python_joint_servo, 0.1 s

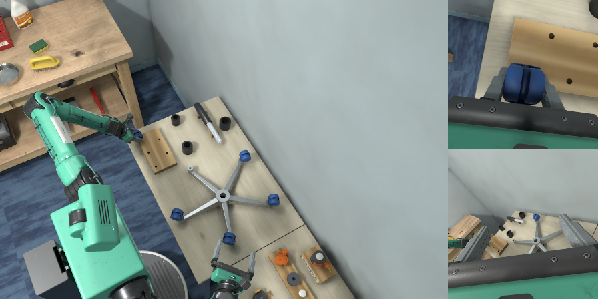R joints 12 72 24 143 -84 50 30, 429 -243 530, 66 71 -23, 64 -70 -32, 110. L joints 34 100 -86 105 37 -6 -127, 387 633 40, 56 -1 -83, -2 -100 0, 49. Torso joints 711. Base. Camera 182 -493 1781, 28 41 -87, 86 -51 4
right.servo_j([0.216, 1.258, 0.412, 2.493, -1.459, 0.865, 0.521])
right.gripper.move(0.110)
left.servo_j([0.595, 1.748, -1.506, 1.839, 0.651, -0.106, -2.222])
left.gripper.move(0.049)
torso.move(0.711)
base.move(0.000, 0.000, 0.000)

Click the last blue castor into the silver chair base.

right.servo_j([0.216, 1.258, 0.411, 2.493, -1.460, 0.864, 0.521])
left.servo_j([0.454, 1.800, -1.314, 1.907, 0.839, -0.148, -2.361])
left.gripper.move(0.036)
